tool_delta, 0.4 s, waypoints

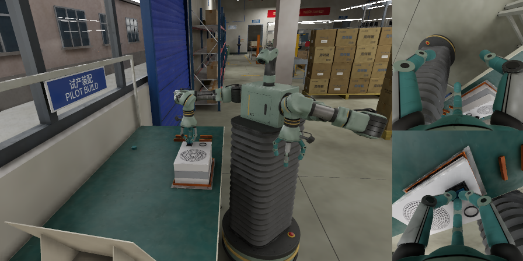R -56 564 1295, 0 100 0, 92 0 40, 6, tips 0 -11 147, 9 6 147, -10 6 147. L 374 501 928, -1 100 0, -43 0 -91, 93, tips 0 55 146, 47 -27 146, -47 -27 146. Base. Camera 1545, -1 36 93, 100 3 0

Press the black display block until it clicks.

R453495492499500500505t500500500i502500500m499500500 L498500500500500500501t500499501i500500500m500500500 B500500500
